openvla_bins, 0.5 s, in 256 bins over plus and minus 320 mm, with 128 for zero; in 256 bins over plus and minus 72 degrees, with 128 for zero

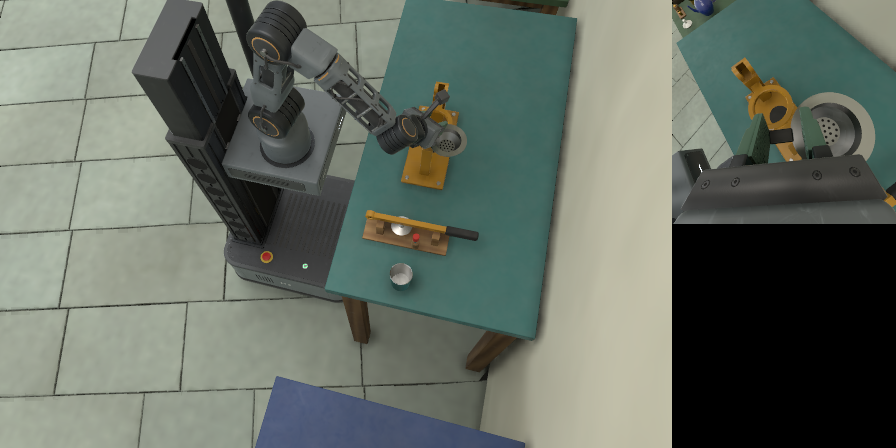R 245 -253 1384, 57 -28 77, 73 61 -32, 39. Base. Camera 1416, -9 -39 -92

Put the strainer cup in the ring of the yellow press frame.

116 106 147 125 112 91 0 128 128 128
